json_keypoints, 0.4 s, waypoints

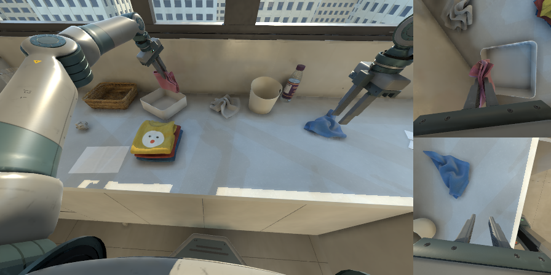R 578 -441 203, 0 0 -100, -100 0 0, 40. L 893 317 186, 36 -20 -91, -80 43 -41, 13. Base. Head 6 48. Camera 135 7 526, 67 7 -74, 10 -99 0
{"right": {"points": [578.0, -441.2, 323.3, 607.6, -440.7, 203.2, 547.8, -440.9, 203.3]}, "left": {"points": [849.9, 341.0, 296.0, 879.3, 324.7, 179.6, 906.2, 310.2, 193.3]}, "base": [0.0, 0.0, 0.000], "head": [0.100, 0.829]}

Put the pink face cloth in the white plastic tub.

{"right": {"points": [577.8, -441.3, 323.1, 607.4, -440.8, 203.0, 547.6, -441.0, 203.2]}, "left": {"points": [854.7, 336.4, 229.7, 888.7, 317.9, 115.1, 912.9, 304.6, 128.5]}}
